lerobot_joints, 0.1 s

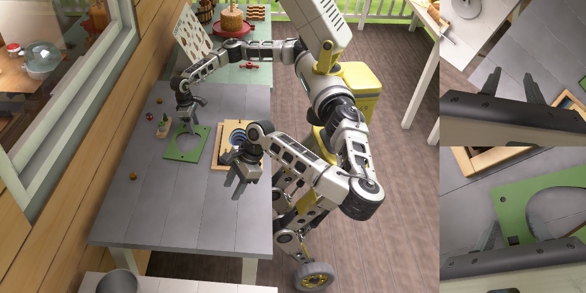R joints 81 29 -90 72 -86 89 -121, 500 -159 16, -19 6 -98, 30 95 0, 61. L joints 105 80 -92 128 -100 89 65, 396 332 170, 36 11 -93, 30 -95 0, 45. Torso joints 365. Base. Camera 480 1007 956, -5 -74 -67, -100 9 -2
{"right_j1.pos": 81.0, "right_j2.pos": 29.4, "right_j3.pos": -90.1, "right_j4.pos": 71.6, "right_j5.pos": -86.0, "right_j6.pos": 88.9, "right_j7.pos": -120.6, "right_grip.pos": 55, "left_j1.pos": 105.1, "left_j2.pos": 79.6, "left_j3.pos": -91.9, "left_j4.pos": 128.2, "left_j5.pos": -100.0, "left_j6.pos": 89.3, "left_j7.pos": 65.4, "left_grip.pos": 41, "t1.pos": 365.0, "forward.pos": 0.0, "left.pos": 0.0, "turn_left.pos": 0.0}

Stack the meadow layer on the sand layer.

{"right_j1.pos": 80.9, "right_j2.pos": 29.4, "right_j3.pos": -90.2, "right_j4.pos": 71.6, "right_j5.pos": -86.1, "right_j6.pos": 88.8, "right_j7.pos": -120.6, "right_grip.pos": 19, "left_j1.pos": 105.1, "left_j2.pos": 79.6, "left_j3.pos": -91.9, "left_j4.pos": 128.2, "left_j5.pos": -100.0, "left_j6.pos": 89.2, "left_j7.pos": 65.4, "left_grip.pos": 41, "t1.pos": 365.0, "forward.pos": 0.0, "left.pos": 0.0, "turn_left.pos": 0.0}
